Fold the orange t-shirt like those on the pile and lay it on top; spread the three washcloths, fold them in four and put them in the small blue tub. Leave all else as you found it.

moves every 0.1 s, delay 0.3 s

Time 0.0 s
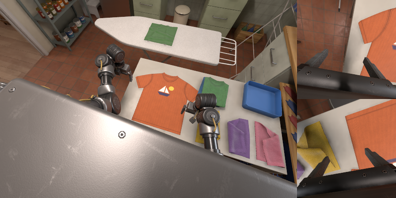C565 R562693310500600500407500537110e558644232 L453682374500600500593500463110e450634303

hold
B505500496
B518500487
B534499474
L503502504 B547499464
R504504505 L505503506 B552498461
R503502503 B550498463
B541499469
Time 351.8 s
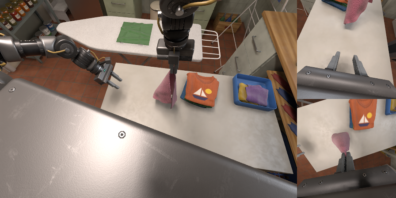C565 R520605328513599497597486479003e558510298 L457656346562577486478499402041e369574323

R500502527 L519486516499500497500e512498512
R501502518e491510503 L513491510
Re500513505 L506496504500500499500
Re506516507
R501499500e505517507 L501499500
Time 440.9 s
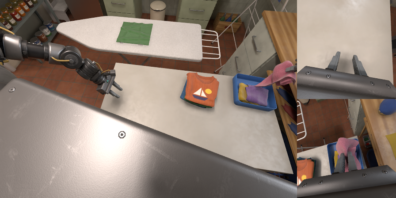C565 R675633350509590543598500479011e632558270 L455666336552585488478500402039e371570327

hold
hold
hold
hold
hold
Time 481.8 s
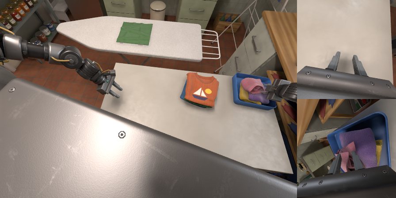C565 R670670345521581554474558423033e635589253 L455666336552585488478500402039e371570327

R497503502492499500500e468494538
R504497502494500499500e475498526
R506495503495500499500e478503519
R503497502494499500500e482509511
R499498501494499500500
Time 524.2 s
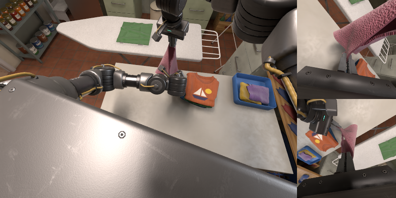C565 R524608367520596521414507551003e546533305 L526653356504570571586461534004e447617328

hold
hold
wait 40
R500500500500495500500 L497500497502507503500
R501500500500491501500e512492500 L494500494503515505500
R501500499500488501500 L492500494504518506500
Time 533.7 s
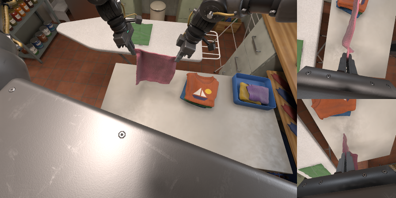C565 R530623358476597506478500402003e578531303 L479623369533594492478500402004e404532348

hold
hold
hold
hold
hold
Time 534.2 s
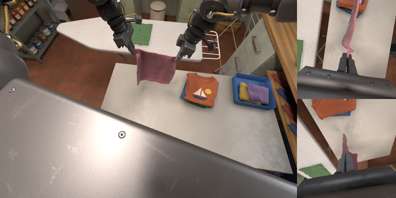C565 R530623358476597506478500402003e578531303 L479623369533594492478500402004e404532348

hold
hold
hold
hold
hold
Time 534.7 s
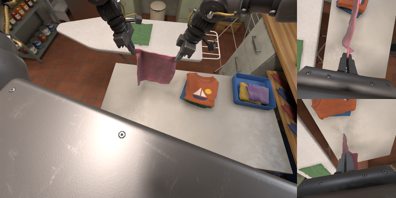C565 R530623358476597506478500402003e578531303 L479623369533594492478500402004e404532348

hold
hold
R500500496498499499500 L499500496499500501500
R501501492497499499500 L498501493497500503500e507496501
R500502489496500500500 L497501490497501504500e507494501
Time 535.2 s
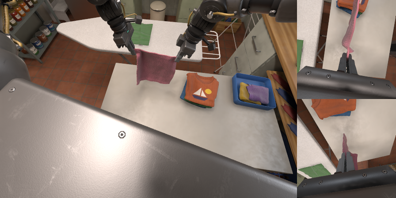C565 R530623358476597506478500402003e578531303 L479623369533594492478500402004e404532348

R500502486496500500500 L497501487497501504500e507496501
R499501482495500500500 L497501483497501505500e506496501
R497501477494499499500 L495502478496501506500e507496501
R494502472493499499500 L493502472495501507500
R493502466493499499500 L492502466494501507500
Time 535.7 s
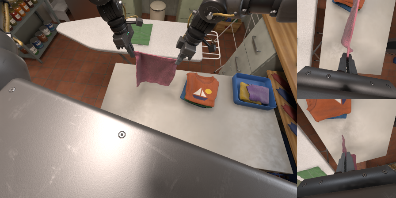C565 R530623353477597500479495402003e578531303 L477623364528595488477494403004e406530348

R492502461493500500500e509497497 L492501462495501507500
R492501459493500500500 L492501459495501507500
R492502458493500500500 L491502457495501507500
R492502459493499500500 L491502459495501507500e507496501
R493502461493499500500 L491502462495501507500
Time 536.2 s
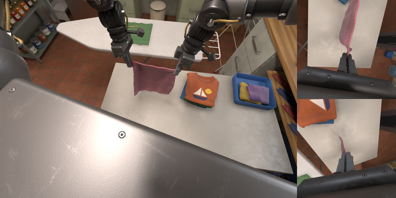C565 R527624336478597489479484404003e581530302 L474624348516597480477484404004e408528348

R493503464493499499500 L492502465494501507500
R494503471493500499500 L494503471494501506500
R495503477493500500500 L495503477495501506500
R496504482494500500500e500502501 L496504482496501505500
R497505487 L497505486497501503500
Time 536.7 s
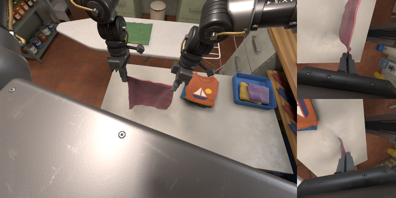C565 R523625317479595478480473406003e585531301 L469625329504596471478473406004e412527349

R498506490498499500500 L498506490498501502500
R498506493498499500500 L499506493499500502500
R499504496498500500500 L499504496
hold
hold
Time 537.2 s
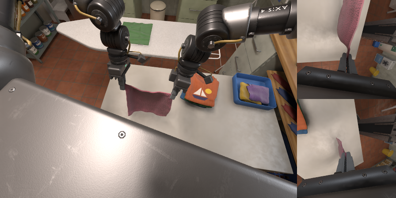C565 R521628309479593471480467408003e585533302 L467628321497594466479466408004e416529351

hold
hold
hold
hold
hold
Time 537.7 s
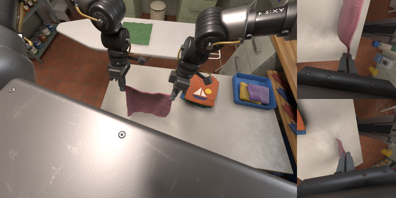C565 R521628309479593470480466408003e585534302 L467628320496594466480466408004e417530351

hold
hold
hold
hold
hold
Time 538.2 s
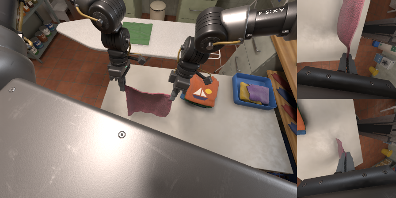C565 R521628309479593470480466408003e585534302 L467628320496594466479466408004e417530351

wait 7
R500508500 L500508500
R501516500 L499516501
R501519500 L499519502
R501517503 L500518503e501520503
R502515508 L502515508e499519503
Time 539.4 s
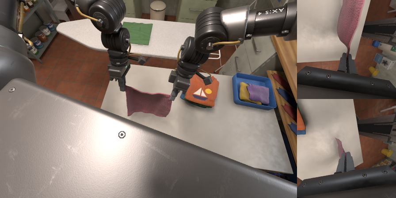C565 R521629309479593470480466408003e584535302 L467629320496594466479466408004e417531352

R503513514 L503512514500500500500
R504511520 L504511521
R506512525 L506512525
R506516527502500500500 L506516527501500500500
R506522527503500499500 L506521526503500500500
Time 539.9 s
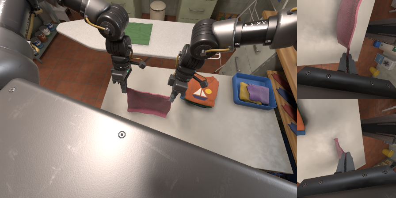C565 R522638312479593470480465408003e583541304 L467638324496594466479466408004e418540353

R506525526504500499500 L505526526504500499500
R506528526504500499500 L506528526505500499500
R505528526505500499500 L506528526505500499500
R505528526506500499500 L506528525506500499500e507524501
R506528526507500498500e490527499 L506528525507500498500e506523499
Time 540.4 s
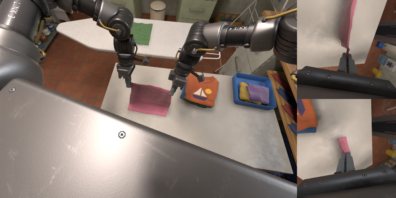C565 R525647325480594472480468407003e576548306 L470648337497595468479468408004e423545354

R505529525508501498500e491530499 L505529524507500498500
R505529523507501499500e490529499 L505528524507500498500
R505527524507500499500e487529497 L506527524507500499500
R505527524508500498500 L506527524508500499500
R505527524508500498500 L506526524508500498500
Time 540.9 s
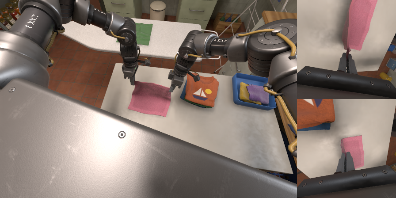C565 R528662338482597482479478405003e570561306 L473663350499597478478478405004e427556355

R505526525509500498500e482527495 L505526524508500498500
R505526524509500498500 L504526523508500498500
R505526523509500498500 L505525523509500498500
R505523522508500498500 L505523522509500498500e504522496
R502515514505500499500 L503514514e499517496
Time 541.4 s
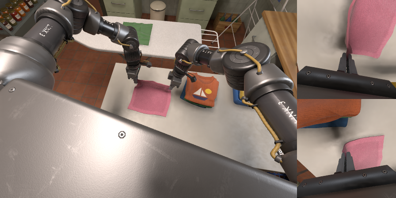C565 R530676351484599494479491403003e561575304 L476677362501599490478491403004e433565354

R500506506 L501505505
hold
hold
R500500500501500500500
R500500500
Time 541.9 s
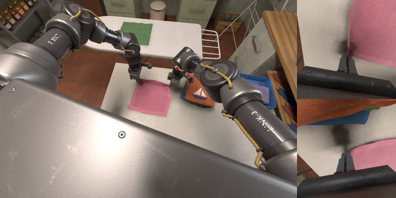C565 R532685359487599504479501402003e550585301 L478686371504600500478501403004e435574352

hold
hold
hold
R500492496502500500500 L499491496502500499500
R499482493503500499500 L498482493504500499500
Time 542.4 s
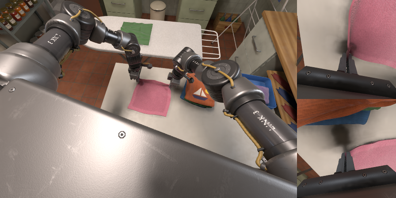C565 R532685359487599505479502402003e551585301 L478686371504600500478501403004e434574353

R498475491505500499500 L497477490505500499500
R496477487505500499500 L498478487505500499500
R496478484506500499500 L496479484506499499500
R495478481506500499500 L494479481506499499500
R494481477507500499500 L494481477507500498500e484486500
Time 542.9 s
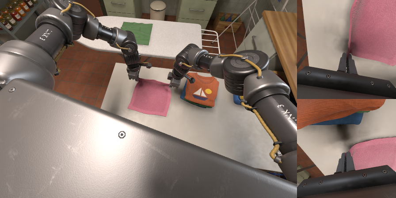C565 R531679356488599510479507403003e564578303 L477679368505600506478507403004e429569353

R493485474507500499500 L494485475507501498500e486492499
R492491471507500499500 L493491474507500499500e490498499
R492495469508500498500 L493496474508500499500e494503499
R492499469508500498500 L493499474508500498500
R492501469508500498500 L493501474508500498500
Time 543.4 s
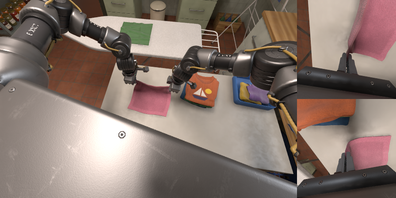C565 R529669345490597522479520404003e579570303 L474669357508598518478519404004e421563353

R492505469508500498500e498508499 L493505475508500498500e498519496
R493511470508500498500e494512499 L494510477508500498500e497527494
R493516473508499498500 L494515478508500498500e498531492
R494519476508500498500 L494519480508500499500e501533491
R495520479506500499500 L496520482507500499500e502530491
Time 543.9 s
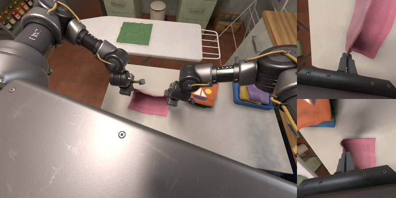C565 R524669329494593536479534408003e583572302 L471670344511594532479534408004e419568352

R496518482505500499500 L496518484505500499500e500523492
R497517485504500499500 L497517485504500499500e496521491
R497517486504500499500e498525490 L498517486504500499500e490522489
R497517489504500499500e503528487 L498517488504500499500e489518490
R499516491504500499500e502523489 L498516490504500499500e499509496
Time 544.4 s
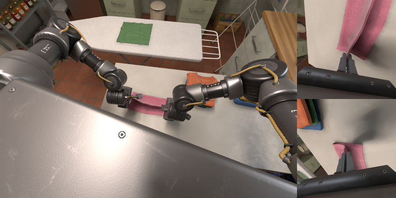C565 R521679318496588546481545413003e578582300 L468679334513589543480545413004e418583348

R500510495 L499509494
hold
hold
R500500500
L500500500
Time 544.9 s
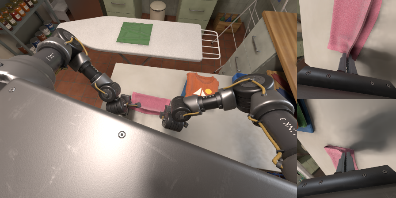C565 R521686314497586551481550415003e578593295 L467686330514587548481550416004e417590345

R500500500501500500500
hold
hold
R501500498 L500500498
R501501496500500500510 L500500497500500500507e495504497
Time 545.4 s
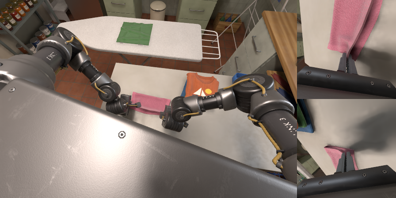C565 R521686314497586552481550416003e578593295 L467686330515587548481550415004e417590345

R501501496500500500508 L499500497
R501500497500500500517 L499499498500500500516
R500499498 L500499498
R500499498500500500513 L500499497
R499499494 L498499493
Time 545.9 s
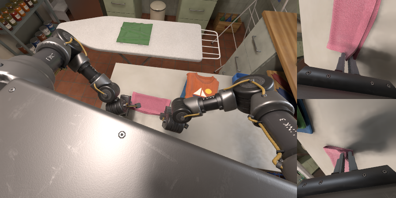C565 R521686312497586551481550415011e579593295 L467686329515587548481550415022e416591344

R499498489 L496498489500500500504
R499497486 L495496487
R499495488499499500506 L495495488499500500503
R499490494497496498500 L494491493496501498500
R499484499495493496503 L493487499492503495504e484470509
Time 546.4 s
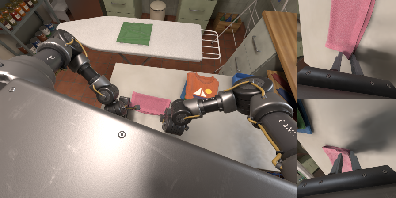C565 R521686309497586551481550415024e579595294 L466686325515587548481550415026e416591344

R498478503493491495500e492479512 L493480505490504493500e458466501
R497474504492490494503 L490476507489504493503e443470491
R495475505493490494500 L490475507488504493500e444468488
R495481504493489494500 L489479506488504493500e451471485
R497490505494487495500 L490484506490503494500e459477484
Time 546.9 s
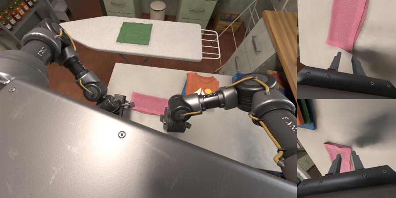C565 R520678307496590544493544410036e577592296 L462679324522590537481541411036e409582346

R497496507495485495505 L491488506491502495500e465485482
R495500507496483496500 L491491507491501495500e469488482
R493500506497482496500 L489492508491501495503e471489482
R493500507497482496500 L488493509492501495500e474491482
R493500507497483496504 L489493509492501495500e479494483
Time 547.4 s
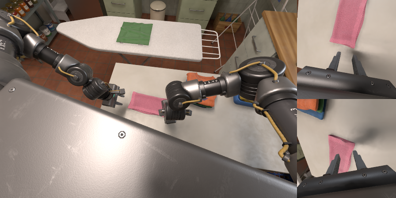C565 R518671310497594533518533407041e575581301 L457670327533593518480526406036e385569338

R493500508497483496500 L489494509492501495500e481495484
R492500508496483496500 L489495510492501495500e484498485
R490500509496482496500 L489496510491501496500e487496489
R490501509497482495504 L488496511491501496500
R490501510497483495500 L488497512492501495500
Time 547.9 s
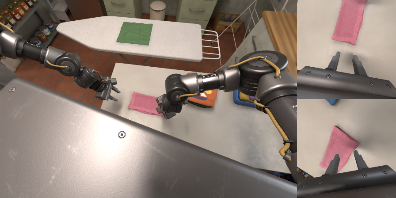C565 R514671315494597525551525418045e572576303 L451666332543590502479512403039e371565328

R489501510497483496500 L488499512492501495500
R488501511497483496500 L492499508
R487502511497482496505e483500501 L497499503498500499500
R487502511496483496500e480500501
R487502511496483496500e479503500
